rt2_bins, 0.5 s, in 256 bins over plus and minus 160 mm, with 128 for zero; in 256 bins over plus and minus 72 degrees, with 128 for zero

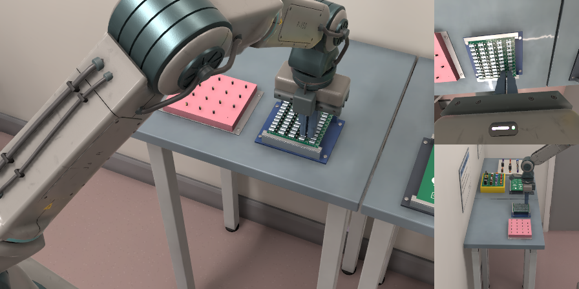R 610 -173 853, 0 0 -100, 15 -99 0, 3. Camera -48 -481 1651, 52 40 -76, 56 -83 -5

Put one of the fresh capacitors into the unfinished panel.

0 128 128 122 128 128 128 254
